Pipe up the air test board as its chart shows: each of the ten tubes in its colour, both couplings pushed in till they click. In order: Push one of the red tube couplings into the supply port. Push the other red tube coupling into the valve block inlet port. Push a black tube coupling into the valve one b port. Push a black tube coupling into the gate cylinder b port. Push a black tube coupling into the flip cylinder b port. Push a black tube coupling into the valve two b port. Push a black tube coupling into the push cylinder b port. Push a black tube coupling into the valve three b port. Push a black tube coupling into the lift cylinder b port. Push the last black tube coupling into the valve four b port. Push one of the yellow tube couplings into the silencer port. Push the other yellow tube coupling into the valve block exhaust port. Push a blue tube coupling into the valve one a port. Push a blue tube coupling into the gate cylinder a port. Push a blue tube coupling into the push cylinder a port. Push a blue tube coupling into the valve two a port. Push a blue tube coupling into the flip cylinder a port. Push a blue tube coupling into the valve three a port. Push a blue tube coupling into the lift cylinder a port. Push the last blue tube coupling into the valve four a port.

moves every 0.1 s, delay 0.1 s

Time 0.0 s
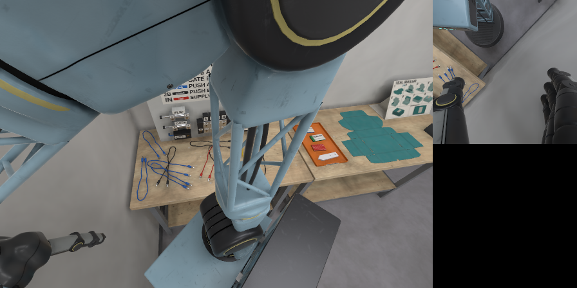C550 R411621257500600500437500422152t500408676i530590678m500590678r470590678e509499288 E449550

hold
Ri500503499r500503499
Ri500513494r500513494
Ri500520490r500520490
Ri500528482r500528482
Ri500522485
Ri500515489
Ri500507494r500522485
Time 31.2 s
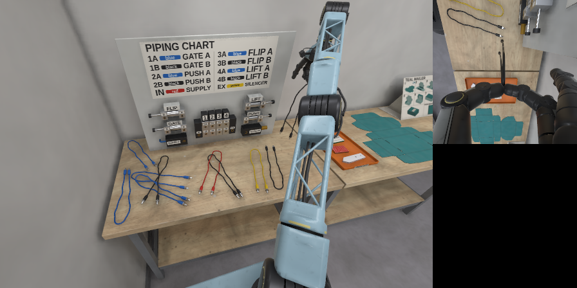C539 R613585471499600503480496598000t500487660i530594676m500507663r470594676e579573374 E484540

hold
hold
hold
hold
hold
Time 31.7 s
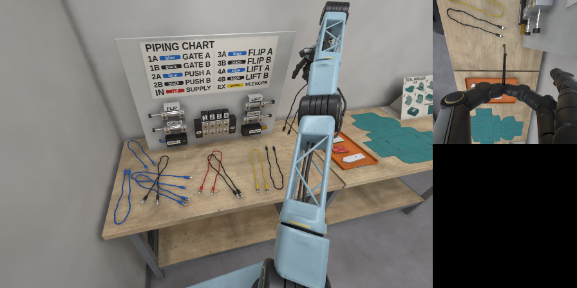C539 R613585471499600503480496598000t500487660i530594676m500507663r470594676e579573374 E484540

hold
hold
hold
hold
hold
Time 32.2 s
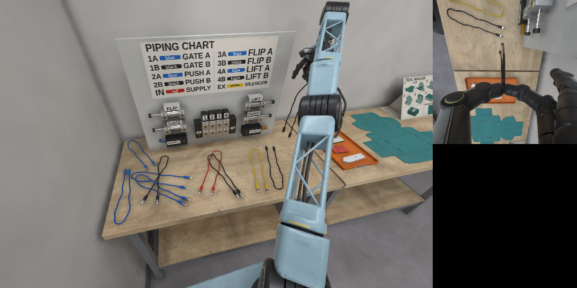C539 R613585471499600503480496598000t500487660i530594676m500507663r470594676e579573374 E484540

hold
hold
hold
hold
hold
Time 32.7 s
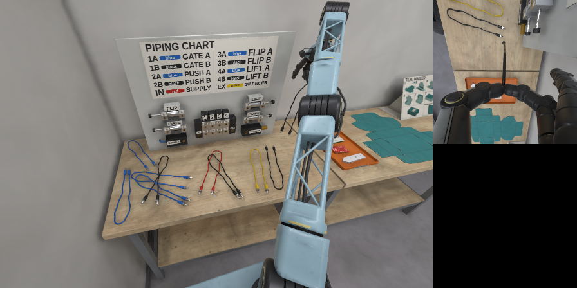C539 R613585471499600503480496598000t500487660i530594676m500507663r470594676e579573374 E484540

hold
hold
hold
hold
hold
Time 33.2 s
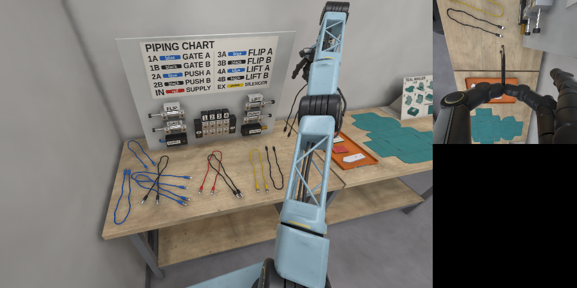C539 R613585471499600503480496598000t500487660i530594676m500507663r470594676e579573374 E484540

hold
hold
hold
hold
hold
